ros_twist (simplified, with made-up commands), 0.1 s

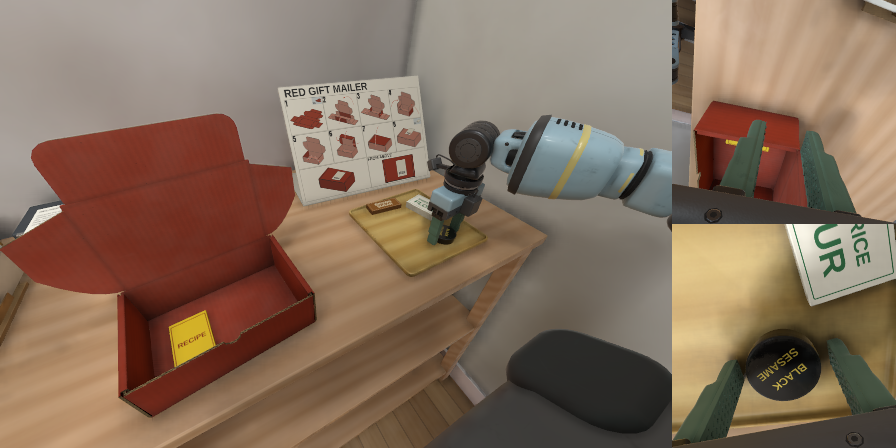R 488 -475 868, 0 0 -100, 10 -99 0, 68. L 519 247 1043, 3 -25 -97, 100 8 1, 30. Base. Head -29 39. Camera 209 -41 1260, 68 -37 -63, -48 -88 0

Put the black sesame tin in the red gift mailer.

right_twist: {linear: {x: 0.000, y: 0.000, z: 0.000}, angular: {x: 0.00, y: 0.00, z: 0.00}}
right_gripper: {position: 0.065}
left_twist: {linear: {x: 0.000, y: 0.000, z: 0.000}, angular: {x: 0.00, y: 0.00, z: 0.00}}
left_gripper: {position: 0.030}
cmd_vel: {linear: {x: 0.000, y: 0.000}, angular: {z: 0.00}}
head: {pan: 0.00, tilt: 0.00}
